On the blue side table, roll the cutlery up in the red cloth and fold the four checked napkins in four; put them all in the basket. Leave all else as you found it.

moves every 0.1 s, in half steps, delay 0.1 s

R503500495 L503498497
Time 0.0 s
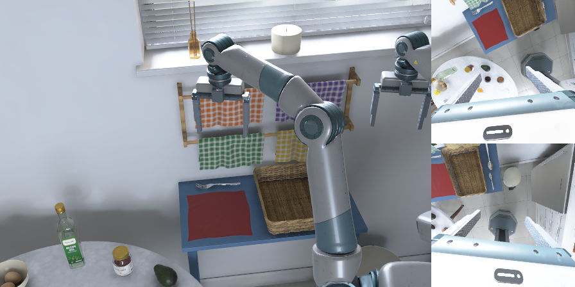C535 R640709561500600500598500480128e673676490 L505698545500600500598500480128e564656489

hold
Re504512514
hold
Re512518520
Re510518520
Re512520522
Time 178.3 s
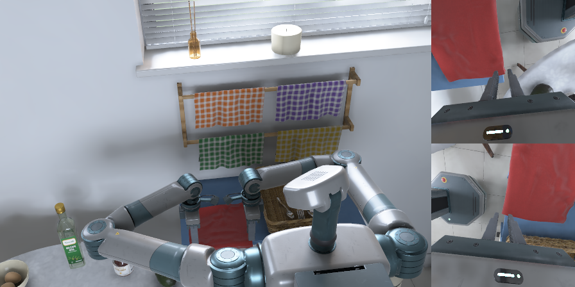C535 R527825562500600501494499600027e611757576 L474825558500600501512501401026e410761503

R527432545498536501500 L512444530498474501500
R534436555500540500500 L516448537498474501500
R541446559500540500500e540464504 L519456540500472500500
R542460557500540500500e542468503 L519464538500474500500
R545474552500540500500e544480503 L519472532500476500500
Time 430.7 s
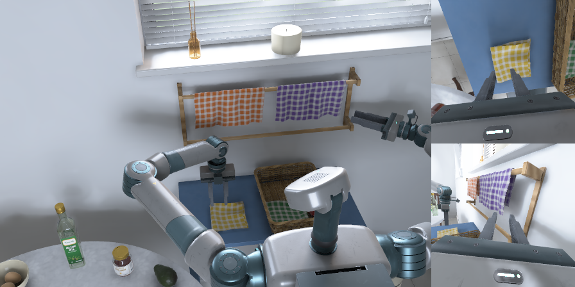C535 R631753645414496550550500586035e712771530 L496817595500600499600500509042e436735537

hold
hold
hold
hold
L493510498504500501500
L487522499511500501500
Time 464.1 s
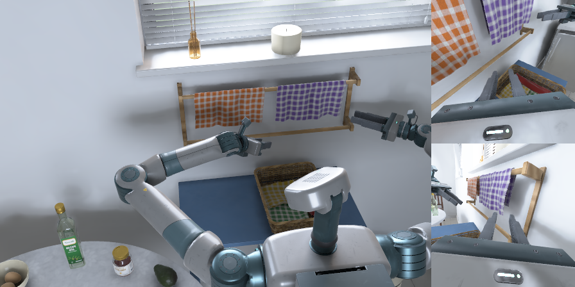C535 R632753645414496550550500586035e712771530 L544762620555548569579499438031e432737534

L509454558532504473500
Re495504505 L511456557533504475500e511570518
L511464549527504478500
L509474535521504484500
L505486519512502491500
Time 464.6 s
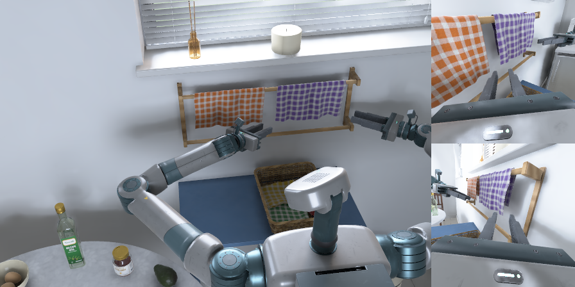C535 R632753645414496550550500586035e712772530 L546752633564519575576499435031e434752536

hold
hold
hold
R492500500500500500497 L502498501501500498500
R483500505 L508498508503500497497
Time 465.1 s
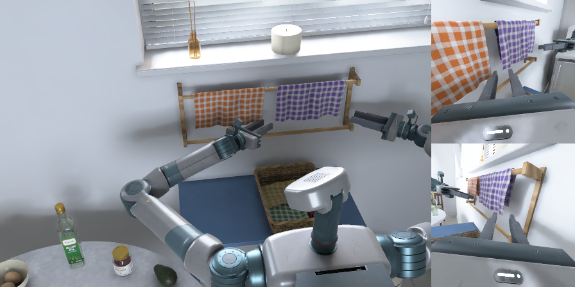C535 R632753645414496550550500586035e712772530 L547751635565514575576500435031e434754537

R470502512e478516525 L515500519505500497500
R463500516499500498500e471522531 L519502526507498494500
R460500519e466528534 L525502531509498494500
R457498518499500498497e464528535 L527502530509498494500
R458498520 L525500533
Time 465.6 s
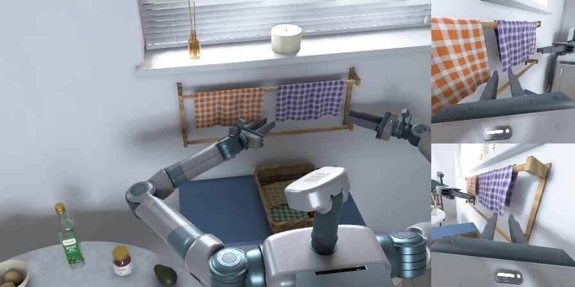C535 R625753648414497550550500586029e707776536 L551752640565509576576500435028e440761541

R458498520 L527500530503500497500
R458496520 L527500532
R460496519 L527502530
R465494516 L523500525
R476494511 L515500517
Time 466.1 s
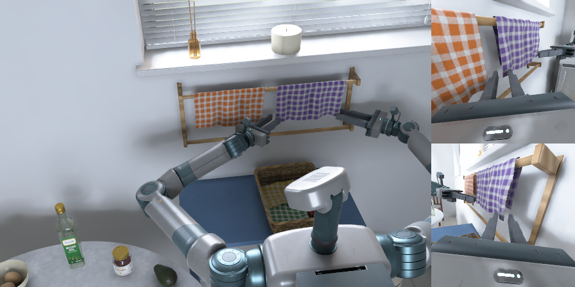C535 R617753653414497550550500586029e701777541 L557752647565507576576500435028e447762546

R485496504 L508498508
hold
hold
R498498499500500500471 L498498499502500499472
hold
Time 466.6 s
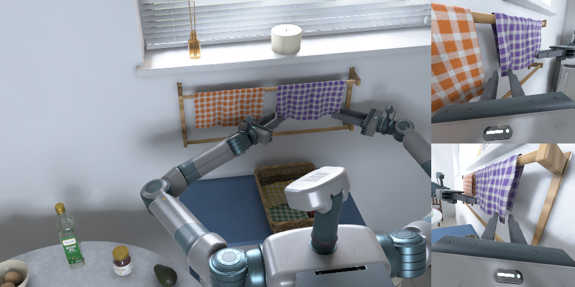C535 R615753654414497550550500586029e700777543 L559752649565507576576500435028e448762547

hold
hold
R499496496 L499496496
hold
hold
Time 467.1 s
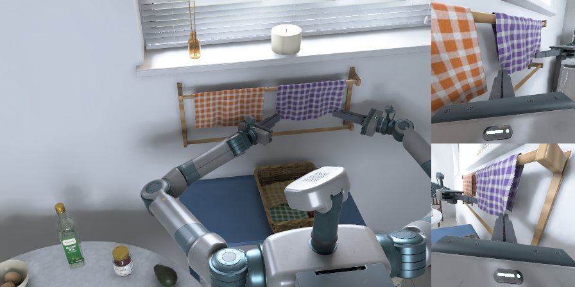C535 R615753655414497550550500586002e700777543 L559753650565506576576500435002e448763547

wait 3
R497498497
hold
hold
R499496480493502498500 L501496479492500500500
R501492458487502497500 L501494458485500500500
R505486432478500494500e551446459 L505488432475500499500
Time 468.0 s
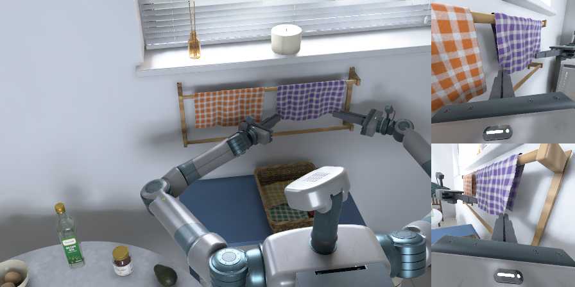C535 R614753654414498551551502586002e701777542 L559752648565508576576499435002e448763547

R506482414471500491500e557432451 L504488414468500498500e472436487
R507484409464498491500e555422450 L505486410465502499500e474424482
R507488411462500491500e535450468 L503488412463502500500e477422483
R505488420462498491500e535434461 L503488420463502500500e481428484
R503488427462498490500 L503488427460502498500
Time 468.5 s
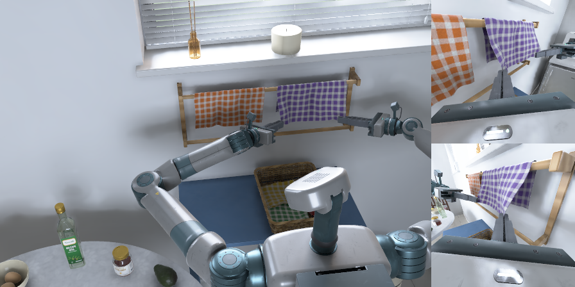C535 R616751637414514550552518584002e712764532 L560750632565524572576483437002e443751544

R505486432462500490500 L502488431460502498500
R504484437461500488500 L501486435460502498500
R501486442460500490500 L500486440462502498500
R500486446460500490500 L499486444462502498500
R498486447460500490500 L498488447462502498500
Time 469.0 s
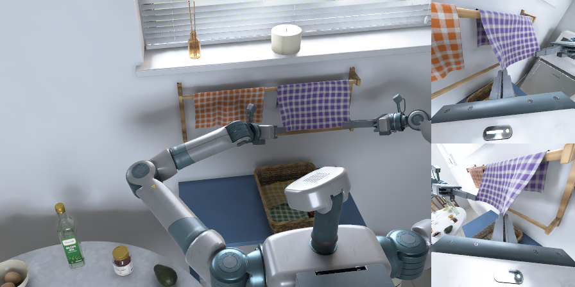C535 R617748622416535542554539575002e717750526 L561748617566544561575464445002e441736541

R498486447462498490500 L496486447460502498500e502462493
R498486445462498490500 L496486445460502498500e502464493
R498488445462498490500 L495488443460502498500e502468493
R497488443460500490500 L496488441462502498500
R496488441460500490500 L494490439462502498500
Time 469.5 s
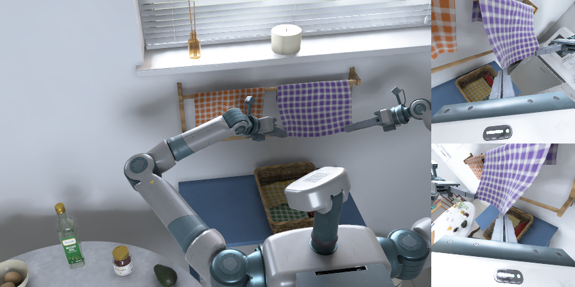C535 R617746611419551530557554562002e716744527 L560745606567558546574448457002e441728539

R493488438460500490500 L493490436462502498500
R492488434462498490500e489468511 L492492432462502498500
R489490430462498490500 L489490428462502498500
R488490426462498490500 L486490427462502498500
R486490425460500488500 L484490426460502498500
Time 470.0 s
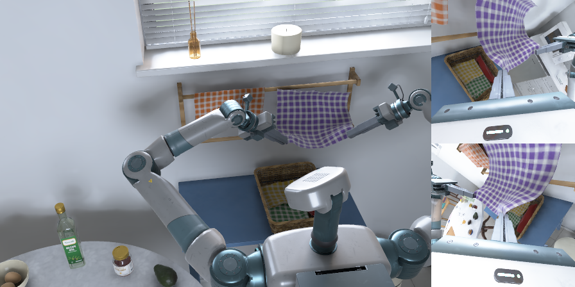C535 R616744600423562515561565546002e715739528 L559744594569567530573438470002e441726538

R484490426460500488500 L482490426460502498500
R481492429460500490500 L479492429460502498500
R478494433462498490500 L475496432462500498500
R473496437467498492500 L471498437466500497500e482508486
R466496443471498493500 L465500441470500498500e476510482
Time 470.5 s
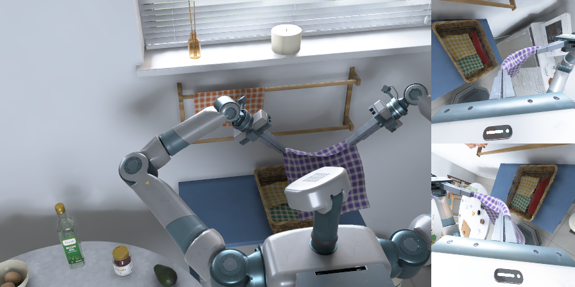C535 R613743585428569496566570527002e712735530 L555742579570571510572431488002e438726536

R456500444478500496500e485484514 L454500444477502498500e468512473
R446502444482500495500 L443502443483502498500e460516465
R433506444484500496500 L433506444485502500500e451520457
R423506444487500497500 L423510444487500499500e447524450
R415510446487500497500 L416512448487500499500e446528446
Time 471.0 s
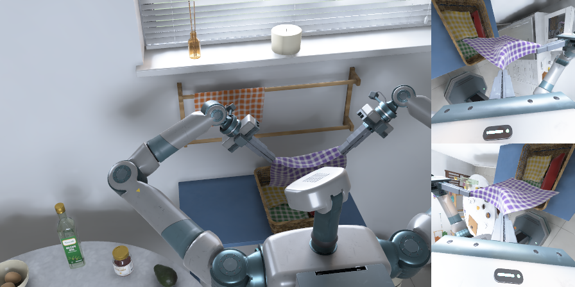C535 R600744572431570484569571516002e708730535 L543744567570571498571430499002e428729527

R412512449487500497500 L410512450487500499500e445530440
R407514455487500497500 L408514452485502500500e449530441
R408514459487500497500 L407514457485502500500e450530439
R410514464489500499500 L410516464487502499500
R414514467491500498500 L413516470492500500500
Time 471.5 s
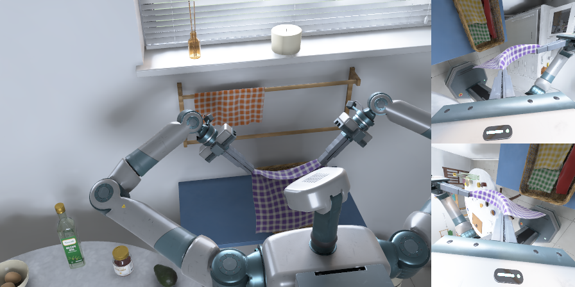C535 R581747563432570478570570509002e699727543 L523747558571570491570429506002e417735514

R416516471 L416518471
R416518471 L416518471
R414520473e444484540 L414518473
R413520476e442482538 L413522476
R413522476e436484540 L413524476
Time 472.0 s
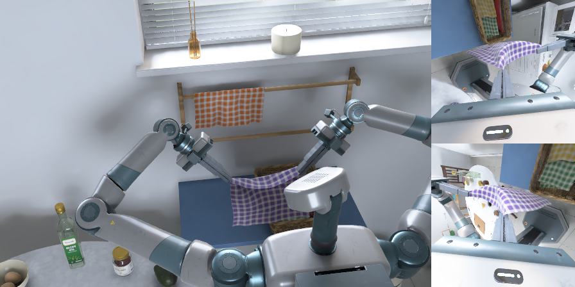C535 R565751559433570476571570507002e690725550 L507750553571570490570429507002e410740503

R413526478e434488541 L413526478
R416528479e434490539 L416528479
R418530481e431492537 L416530481
R419532483e431492535 L419532483
R421532484e430494533 L421534484
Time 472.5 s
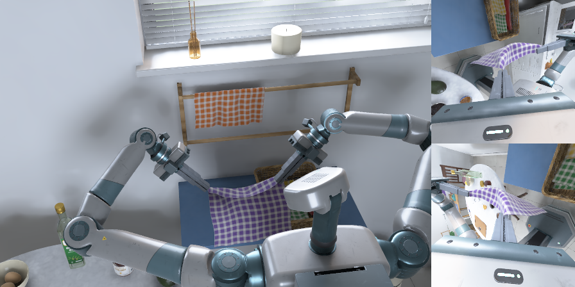C535 R544757554433570476571570507002e673721560 L486757549571569490570429507002e403745486

R424536487e430498531 L424536487
R429540490e432506531 L427540489
R431546492e433508528 L431546490
R433554491e433512528 L433552491
R435560491e435514526 L435560491
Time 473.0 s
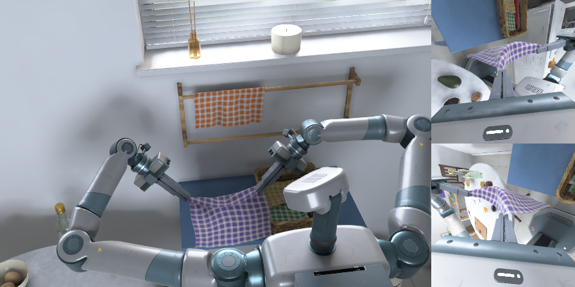C535 R530765553433570476571570507002e662720565 L472765547571569490570429507002e401748478

R440562491e436520525 L440562491
R452554492e448520520 L450554493
R467540494e462516514 L465540495
R484522496e479508508 L482522496
R495508497e488504503
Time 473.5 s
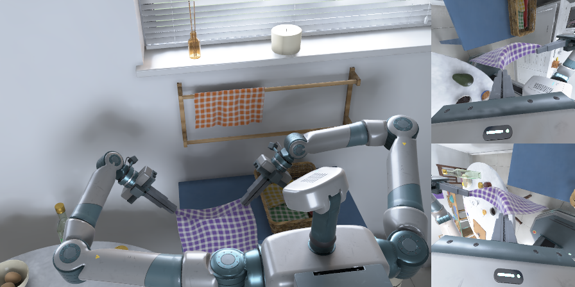C535 R518777551433570476571570507002e649724570 L460777546571569490570429507002e400751471

Re494502502
hold
hold
hold
hold
